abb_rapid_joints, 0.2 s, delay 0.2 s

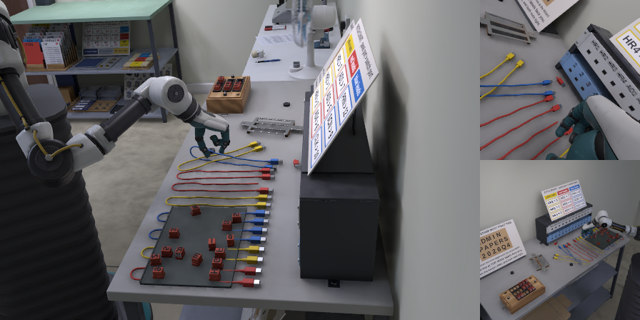R joints 7 42 112 35 -77 17, 470 -398 963, 0 0 -100, 100 -4 0, 14, tips 15 27 124, 15 67 125, 7 44 75, -10 40 66, -22 39 60. Torso joints 403. Base. Camera 49 -1491 1570, 36 80 -48, 89 -44 -7
MoveAbsJ [6.6,42.2,112.5,34.9,-76.8,17.4], vmax, fine, tool0;
g_MoveTo 13.6;
Set_thumb [14.7,26.7,123.9];
Set_index [15.4,66.9,125.0];
Set_middle [6.5,43.8,74.5];
Set_ring [-10.1,40.2,65.9];
Set_little [-21.5,39.4,59.7];
Set_torso [402.5];
Set_base [0.0,0.0,0.0];

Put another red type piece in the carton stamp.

MoveAbsJ [6.8,41.8,112.4,34.6,-77.1,17.2], vmax, fine, tool0;
g_MoveTo 13.4;
Set_thumb [14.8,26.5,123.9];
Set_index [14.5,66.1,124.9];
Set_middle [6.5,43.9,74.7];
Set_ring [-10.2,40.3,65.7];
Set_little [-20.9,39.5,59.1];
Set_base [-46.6,-52.8,-10.0];
